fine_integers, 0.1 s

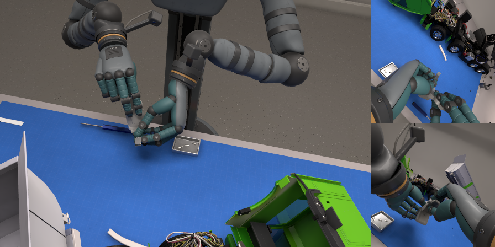R 494 -36 128, 51 36 -78, 78 20 60, 0, tips 16 39 123, 25 53 126, 6 53 125, -10 43 56, -22 42 51. L 525 -17 93, 49 -78 -38, -57 -62 54, 0, tips 15 -48 121, 20 -57 127, 2 -54 127, -14 -52 124, -29 -48 109. Camera 1037 115 747, -65 -5 -76, -18 98 9
49374,-3552,12827,16217,22521,9233,0,1597,3873,12262,2451,5318,12571,561,5302,12466,-1024,4309,5604,-2202,4183,5071,52534,-1725,9339,20614,-3989,9576,0,1550,-4755,12109,2044,-5711,12651,216,-5374,12655,-1405,-5164,12380,-2865,-4780,10868

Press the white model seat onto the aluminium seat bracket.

49417,-3538,12865,16210,22495,9251,0,2225,7994,9655,1741,3011,11357,447,2720,10484,-1037,4333,5598,-2162,4185,5059,52463,-1714,9343,20646,-4017,9589,21,1204,-7443,10487,1880,-2915,11248,476,-4003,11912,-1308,-4669,12189,-2750,-4754,10881
